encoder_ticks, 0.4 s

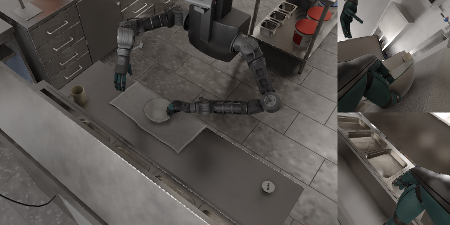R joints 91 28 -57 79 -111 85 -157, 650 -100 1211, 3 7 -100, 91 40 5, 96, tips 15 -12 123, 21 106 124, 4 106 125, -13 107 122. L joints 58 57 -93 119 -54 -12 116, 475 29 895, 39 -55 -74, -42 61 -67, 1, tips 16 -34 124, 20 -50 124, 2 -50 125, -12 -50 119. Torso joints 318. Camera 1386 809 2436, -46 -40 -79, -63 77 -2
3081,2362,1401,2945,791,3015,264,96,15,-12,123,21,106,124,4,106,125,-13,107,122,2712,2694,995,3399,1437,1906,3366,1,16,-34,124,20,-50,124,2,-50,125,-12,-50,119,318

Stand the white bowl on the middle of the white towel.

3081,2362,1401,2944,791,3015,264,96,15,-12,123,21,106,124,4,106,125,-13,107,122,2719,2693,988,3398,1448,1907,3362,34,15,-23,124,20,-72,125,2,-71,124,-13,-69,121,317
